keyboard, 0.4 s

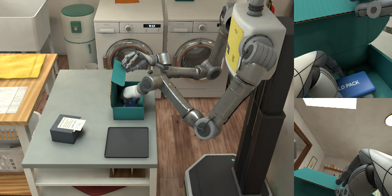R -98 876 1470, -77 38 -52, -44 -90 0, 6, tips 16 36 134, 24 56 136, 4 59 136, -12 66 135. L -83 1041 1415, -1 90 43, 100 1 1, 31, tips 13 -18 134, 18 -84 135, 7 -48 68, -11 -47 60. Base. Camera 1084, 0 59 81, 100 0 0

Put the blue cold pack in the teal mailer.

R> d6 r21 w2 l12 z14 thumb -1 -6 0 index 1 8 -1 middle 2 8 1 ring 0 7 -2 L> x15 index 0 -1 0
